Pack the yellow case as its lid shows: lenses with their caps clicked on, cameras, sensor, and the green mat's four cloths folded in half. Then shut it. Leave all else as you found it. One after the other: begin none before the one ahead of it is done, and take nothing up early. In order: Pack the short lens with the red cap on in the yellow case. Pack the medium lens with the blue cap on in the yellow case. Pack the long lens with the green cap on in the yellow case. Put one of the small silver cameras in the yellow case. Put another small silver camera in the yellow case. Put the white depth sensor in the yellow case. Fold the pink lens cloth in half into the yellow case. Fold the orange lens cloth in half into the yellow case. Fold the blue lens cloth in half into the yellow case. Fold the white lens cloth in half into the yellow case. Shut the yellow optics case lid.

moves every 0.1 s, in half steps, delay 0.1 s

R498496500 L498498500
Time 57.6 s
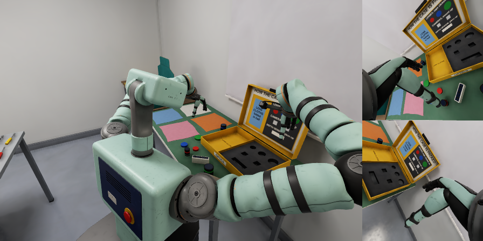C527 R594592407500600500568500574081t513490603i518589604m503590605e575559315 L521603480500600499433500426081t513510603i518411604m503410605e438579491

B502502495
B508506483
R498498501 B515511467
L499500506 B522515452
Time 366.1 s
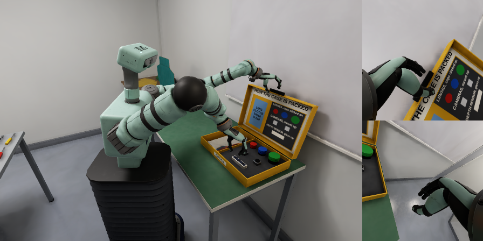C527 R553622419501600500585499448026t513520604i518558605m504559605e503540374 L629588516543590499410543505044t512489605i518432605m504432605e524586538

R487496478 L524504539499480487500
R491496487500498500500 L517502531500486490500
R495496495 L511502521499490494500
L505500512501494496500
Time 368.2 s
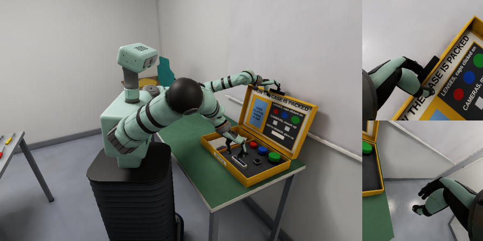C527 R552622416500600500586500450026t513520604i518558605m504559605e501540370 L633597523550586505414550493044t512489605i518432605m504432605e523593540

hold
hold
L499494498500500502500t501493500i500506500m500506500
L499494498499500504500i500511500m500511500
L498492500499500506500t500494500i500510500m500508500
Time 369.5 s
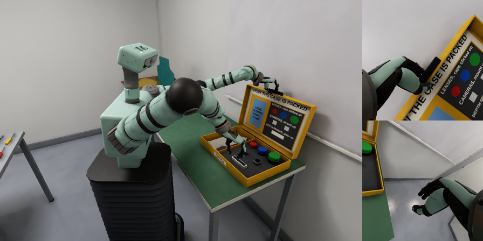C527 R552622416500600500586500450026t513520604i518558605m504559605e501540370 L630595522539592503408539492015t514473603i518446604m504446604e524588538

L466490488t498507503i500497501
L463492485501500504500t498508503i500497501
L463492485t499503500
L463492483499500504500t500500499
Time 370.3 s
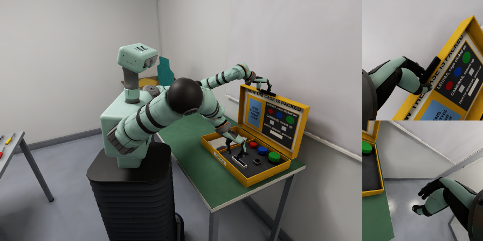C527 R552622416500600500586500450026t513520604i518558605m504559605e501540370 L616593516535594503407535492022t512478604i518442606m504444605e520591547

L461498482i499502499
L463500483
L463502483500502502500
L463502483i500501500
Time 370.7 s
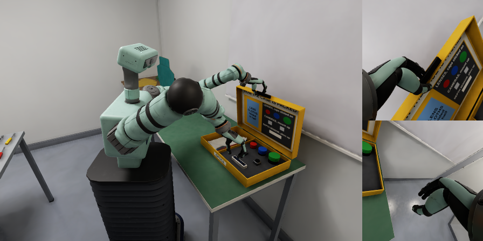C527 R552622416500600500586500450026t513520604i518558605m504559605e501540370 L607594512535594503407535492021t512477604i517444605m504444605e518594551

L463504483
L465504483i501500500
L468504486
L472504489
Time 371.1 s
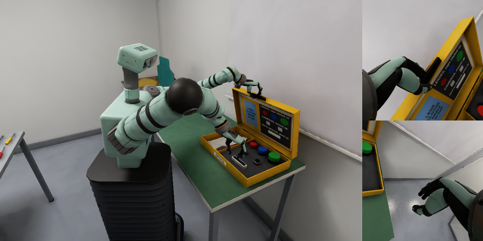C527 R552622416500600500586500450026t513520604i518558605m504559605e501540370 L601595509535594503407535492021t512477604i517444605m504444605e517595553

L476502490
L480502491
L485502492
hold
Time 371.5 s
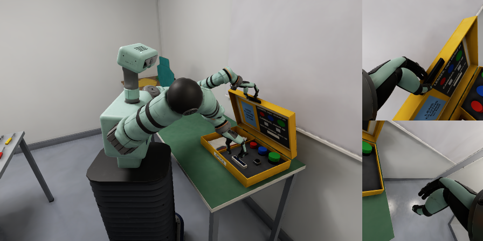C527 R552622416500600500586500450026t513520604i518558605m504559605e501540370 L595596506534594503406535492021t512478604i518444605m504444605e516597555

L496496499
hold
Lt501500500
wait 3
Lt500499500
hold
hold
L495500497501500496500t499506500i500494500m500494500
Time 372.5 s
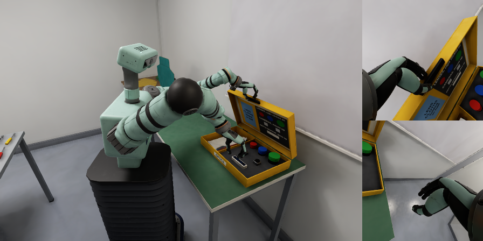C527 R552622416500600500586500450026t513520604i518558605m504559605e501540370 L595596506534594503406534492021t513478604i518444605m504444605e516597555

L489502493500500492500t499513500i500488500m500488500
L485502492500502490500t500517500i500484500m500485500
L483502492501504488500t500516500i500484500m500480500
L478504488501506488500m500487500
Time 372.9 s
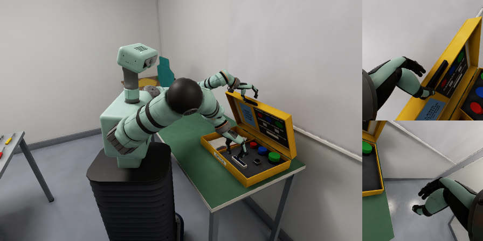C527 R552622416500600500586500450026t513520604i518558605m504559605e501540370 L593597505540592503409540493049t513492605i518430605m504431605e515598556

L475506486501506488500t500506500m500494500
L471510485501506488500t500503500
L467512482501508486500m500501500
L467514482499508485500
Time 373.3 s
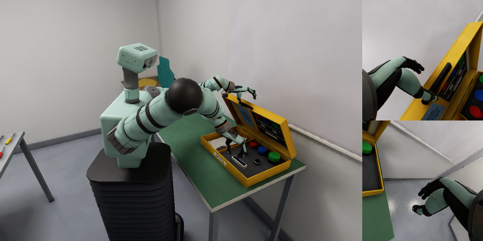C527 R552622416500600500586500450026t513520604i518558605m504559605e501540370 L587600501550586501414550499067t513502604i518423605m504422605e511604560

L467516482499508485500
L467518482499510485500t499497500
L467518482499510485500
L467518484499508485500t499496500e480522514
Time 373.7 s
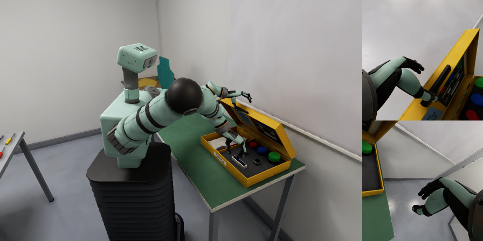C527 R552622416500600500586500450026t513520604i518558605m504559605e501540370 L582603498559581498419559503067t513502604i518423605m504422605e508608562

L467520482499508485500e481522512
L467522482497508485500t500496500
L467524484497508485500
L469526484499508487500
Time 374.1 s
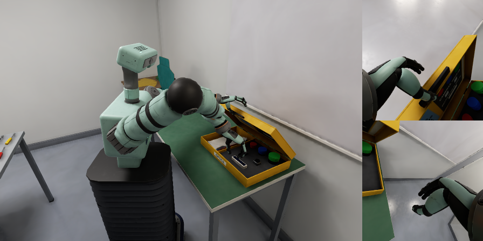C527 R552622416500600500586500450026t513520604i518558605m504559605e501540370 L575608494567574493427568507065t512500604i518423605m504422605e503614565

L469528484500510492500t501497500
L471530485499510496500
L473530485499508498500
L475530486500508498500
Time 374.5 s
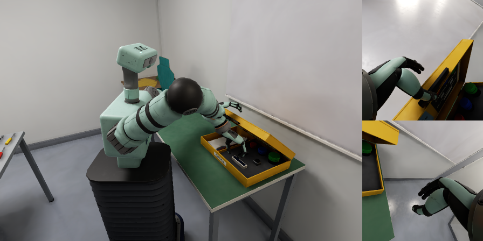C527 R552622416500600500586500450026t513520604i518558605m504559605e501540370 L569615491571569488431572511064t513499604i518423605m504422605e498620567

L475532486500508498500e484512506
L475534486500508498500t500497501
L476534488500508500500
L478534488500508500500
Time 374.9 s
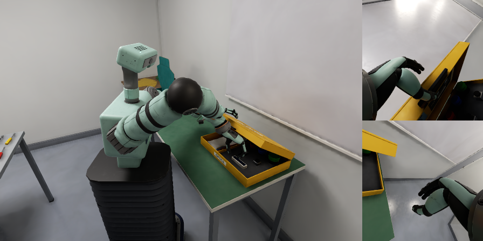C527 R552622416500600500586500450026t513520604i518558605m504559605e501540370 L564623488571568484433573516064t513499604i518423605m504422605e494624568

L480534489499510498500
L480534489499510498500
L482534491500508500500
L483534492500508500500
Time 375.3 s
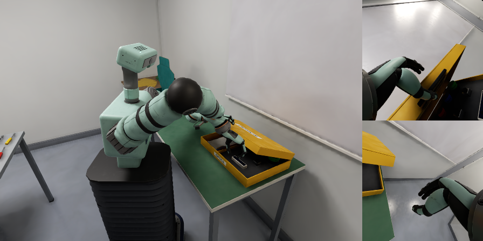C527 R552622416500600500586500450026t513520604i518558605m504559605e501540370 L559632485570568478435574520064t513499605i518423605m504422605e488629570

L485534492500508498500t499497500e485508504
L487532493500506498500e487508503
L489530495500506500500e487510503
L491526496498506500500t498497500e487508503
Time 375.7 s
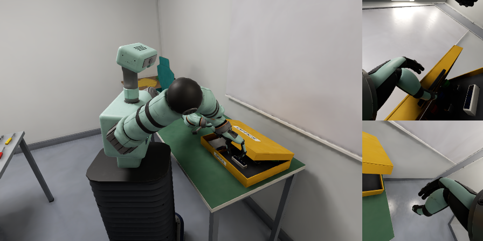C527 R552622416500600500586500450026t513520604i518558605m504559605e501540370 L556639484570567475437574523064t514499604i518423605m504422605e485631570

L493524496499506498500
L493520496500506498500
L494518499
L496514499500502500500t497496501
